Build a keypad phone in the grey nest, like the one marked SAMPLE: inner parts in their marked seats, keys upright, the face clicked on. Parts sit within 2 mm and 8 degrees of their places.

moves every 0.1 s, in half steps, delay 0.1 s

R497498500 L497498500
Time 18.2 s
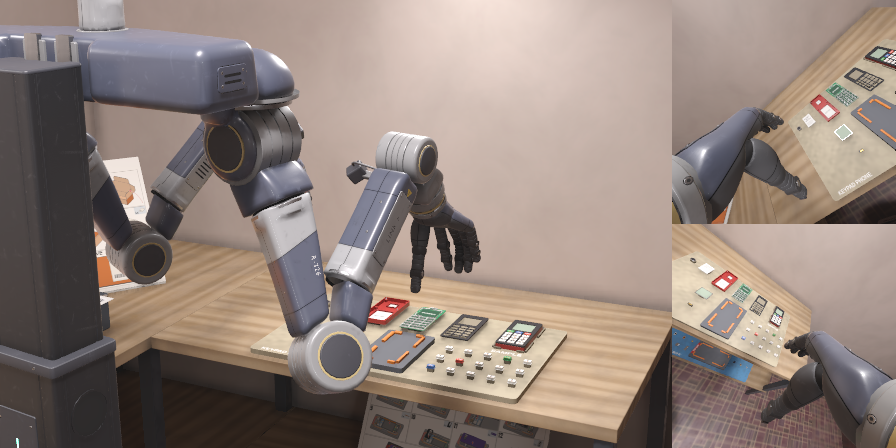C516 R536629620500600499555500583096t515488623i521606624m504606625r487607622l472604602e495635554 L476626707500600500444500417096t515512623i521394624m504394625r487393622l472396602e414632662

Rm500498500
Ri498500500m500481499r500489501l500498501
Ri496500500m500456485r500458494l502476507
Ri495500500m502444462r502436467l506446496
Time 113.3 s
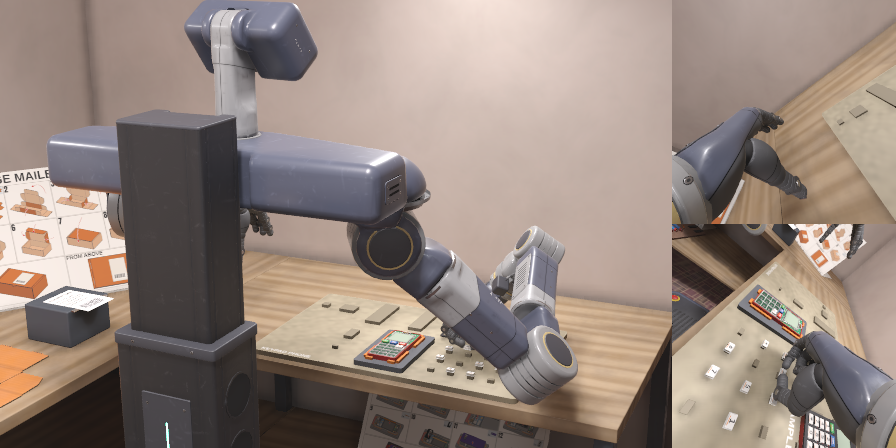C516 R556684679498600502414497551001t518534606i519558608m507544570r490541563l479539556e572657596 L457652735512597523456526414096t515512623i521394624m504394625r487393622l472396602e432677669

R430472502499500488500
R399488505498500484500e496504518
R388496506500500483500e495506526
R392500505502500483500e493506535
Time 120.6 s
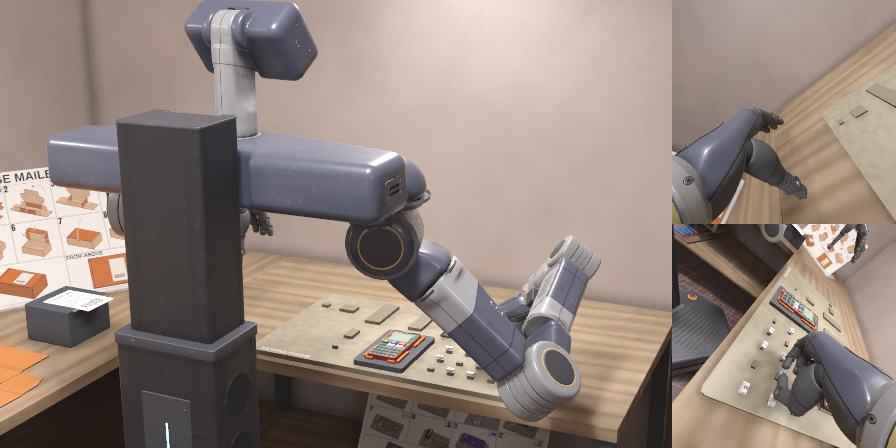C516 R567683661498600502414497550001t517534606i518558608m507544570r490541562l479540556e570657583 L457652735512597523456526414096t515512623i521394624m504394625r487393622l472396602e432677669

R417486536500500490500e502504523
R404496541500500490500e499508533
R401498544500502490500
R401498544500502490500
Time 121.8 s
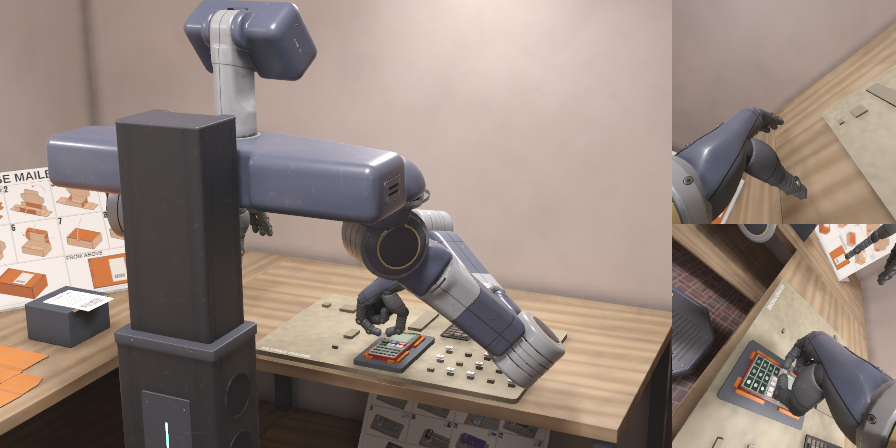C516 R520681683516599502415513551001t517534606i518558608m507544570r490541562l479540556e570657610 L457652735512597523456526414096t515512623i521394624m504394625r487393622l472396602e432677669

hold
hold
hold
hold
R498508497
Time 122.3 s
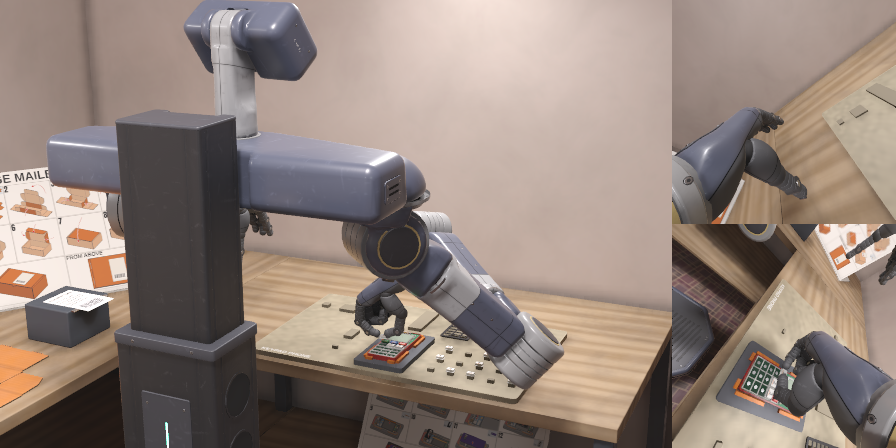C516 R520682683516599502415513551001t517534606i518558608m507544570r490541562l479540556e570657610 L457652735512597523456526414096t515512623i521394624m504394625r487393622l472396602e432677669

R498516497500498497500
R499514496
R498508497
R496504498
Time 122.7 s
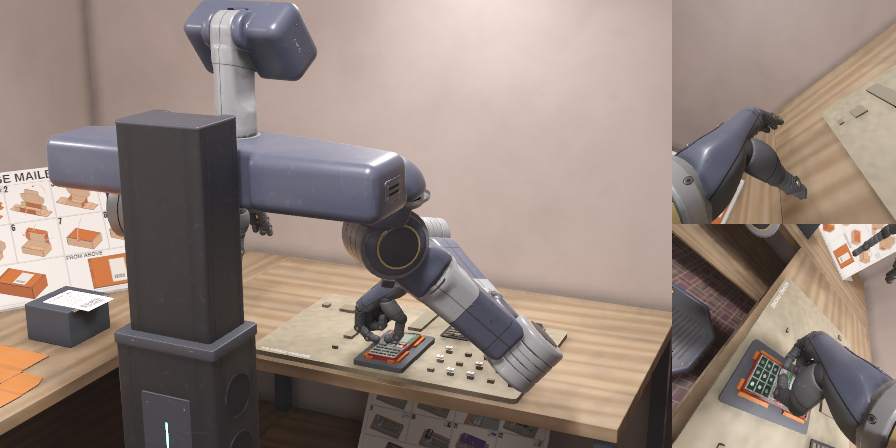C516 R519685683517598503415514550001t517534606i518558608m507544570r490541562l479540556e569659609 L457652735512597523456526414096t515512623i521394624m504394625r487393622l472396602e432677669

R495502496
R495500496t500501500i500499500
Rt500499500i500501500
Rt500498500i500503500
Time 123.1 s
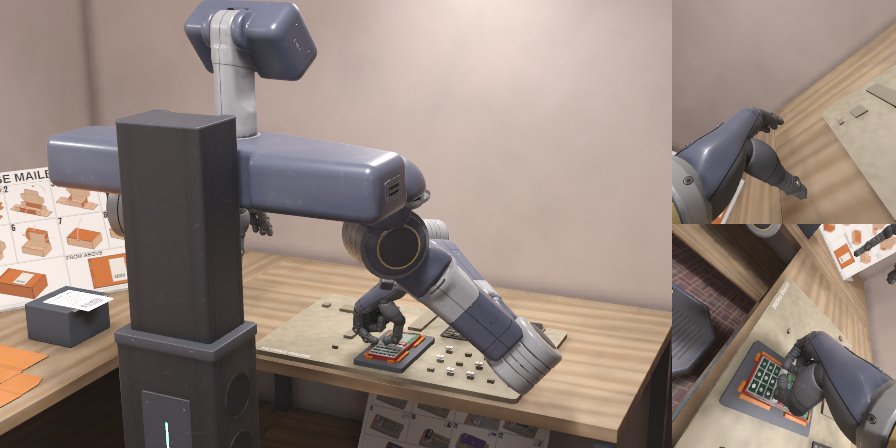C516 R519685683517598503415514550002t517534607i518558608m507544570r490541562l479540556e568659609 L457652735512597523456526414096t515512623i521394624m504394625r487393622l472396602e432677669

Rt500498500
Rt500499500i499503500m500500501r500500501l500500501
Rm500500503r500500502l500500502
Rt500501500i500501500r500499503
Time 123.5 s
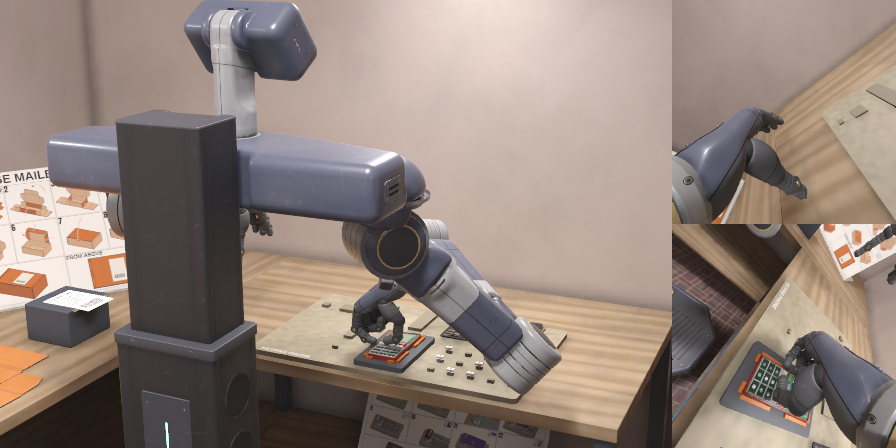C516 R519685683517598503415514550005t517532606i518561608m507544571r490541562l478540557e568659609 L457652735512597523456526414096t515512623i521394624m504394625r487393622l472396602e432677669

Rr500499503
Rm500500502l500500501
hold
R499496498r500500501l500499501
R500488497l501499501
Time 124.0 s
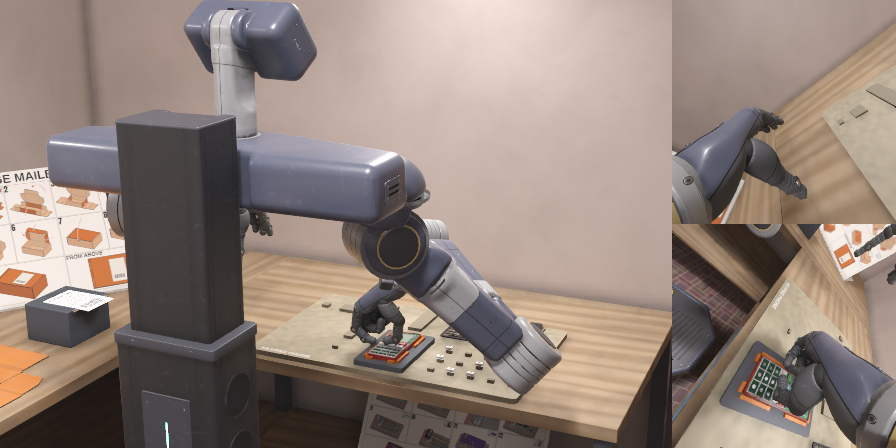C516 R519685683517598503415514550004t517533606i518562608m507543574r490540565l478540558e569659609 L457652735512597523456526414096t515512623i521394624m504394625r487393622l472396602e432677669

R508480497
R536478491501500504500
R567482483500500507500
R591490475499500508500
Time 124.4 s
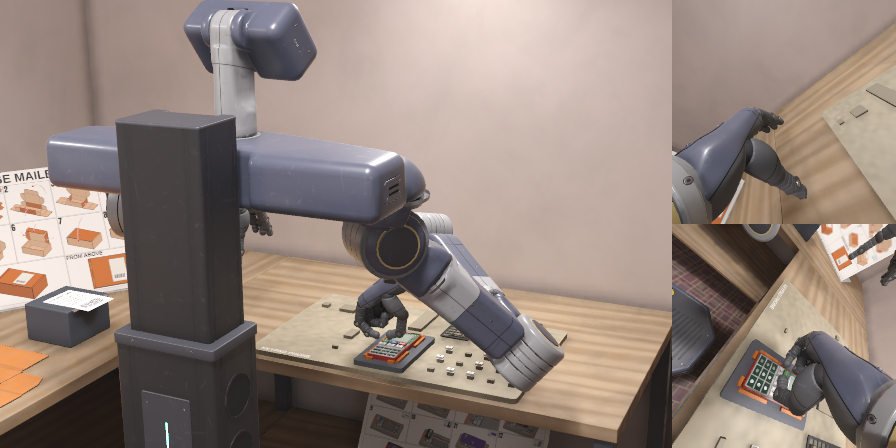C516 R524681682515599503414512550004t517533606i518562608m507543574r490540566l479539559e570658604 L457652735512597523456526414096t515512623i521394624m504394625r487393622l472396602e432677669

R606496471500500510500e510494440
R610498471500502510500e511490444
R610500471499500508500
R609498472499500508500
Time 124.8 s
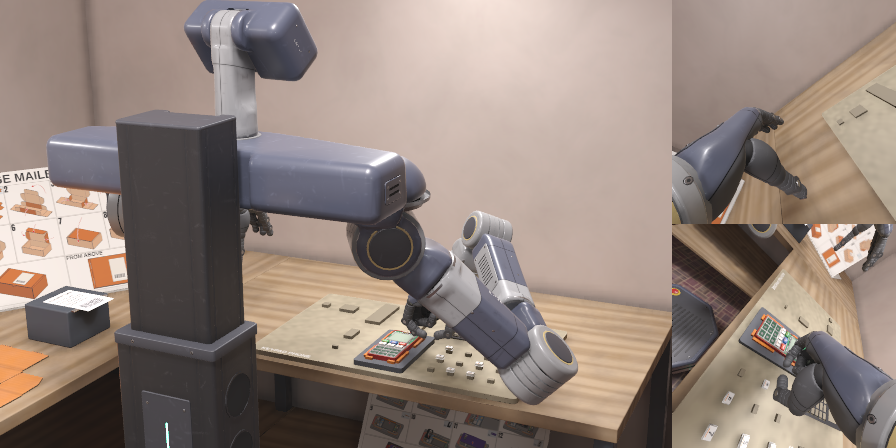C516 R547680676508600503414505551004t517533606i518562608m507543574r490540566l479539559e572656592 L457652735512597523456526414096t515512623i521394624m504394625r487393622l472396602e432677669

R609498472500500510500
R607500470500500510500
R603500471499500508500e521470492
R582502479498500507500e522472499
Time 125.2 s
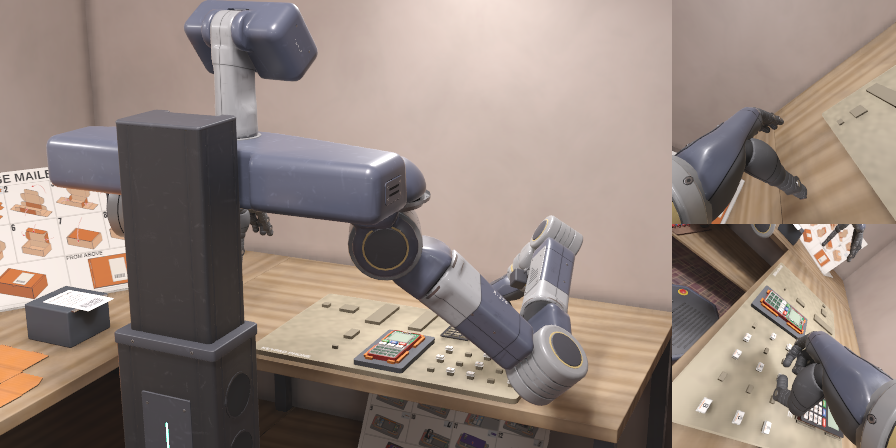C516 R571680669499600503414498550004t517533606i518562608m507543574r490540566l479539559e575652589 L457652735512597523456526414096t515512623i521394624m504394625r487393622l472396602e432677669

R558504484499500506500e514482502
R528506491
R512506496
R502504499
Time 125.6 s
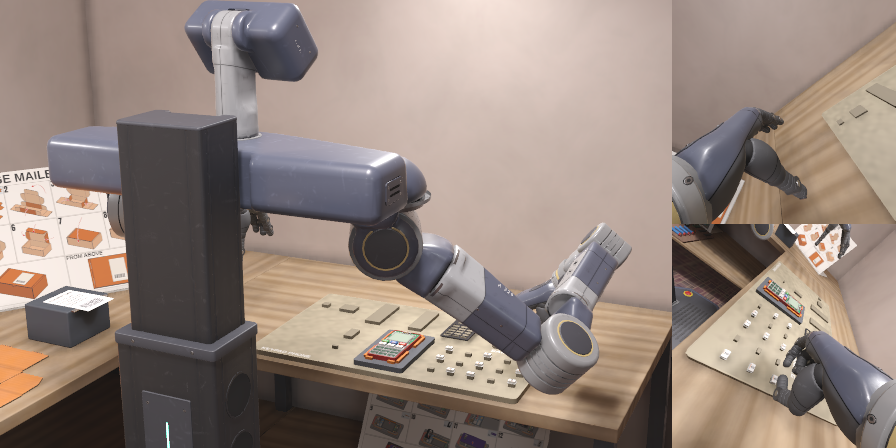C516 R582681667496600503414495550004t517533606i518562608m507543574r490540566l479539559e577650589 L457651735512597523456526414096t515512623i521394624m504394625r487393622l472396602e432677669

hold
hold
hold
hold
R497510500
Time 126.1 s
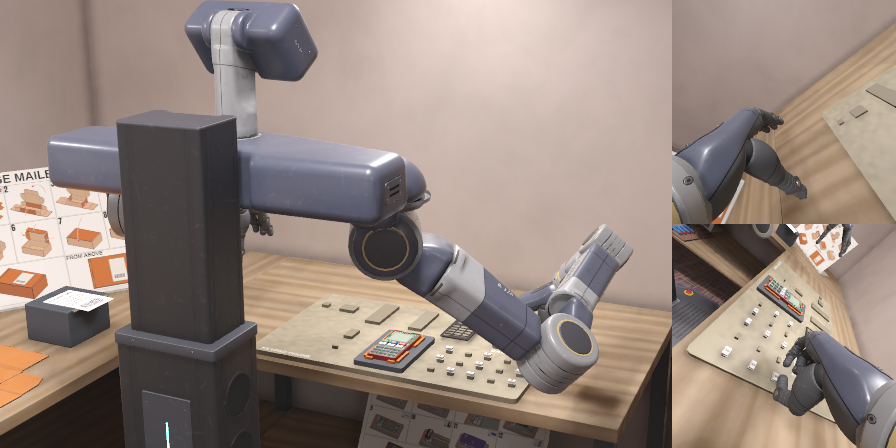C516 R582682667496600502414495550004t517533606i518562608m507543574r490540566l479539559e577650589 L457652735512597523456526414096t515512623i521394624m504394625r487393622l472396602e432677669

R497520500
R497524500
R497522500
R499514498
